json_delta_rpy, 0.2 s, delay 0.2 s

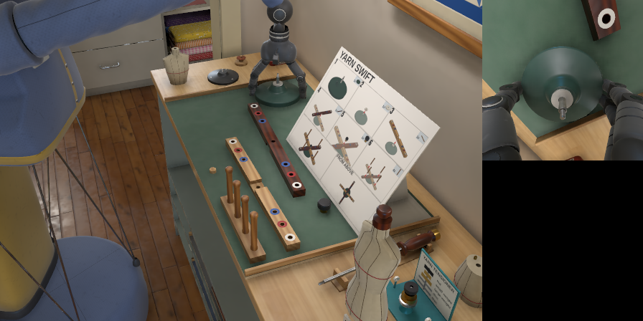R 739 308 32, -1 -1 -100, -99 16 0, 139, tips 0 -83 177, 15 79 179, -15 79 179. Camera 760 -1192 862, -8 80 -60, 100 8 -2

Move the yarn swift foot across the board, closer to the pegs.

{"arm": {"position": {"x": 0.8, "y": 0.4, "z": 9.4}, "grip": 0.81}}
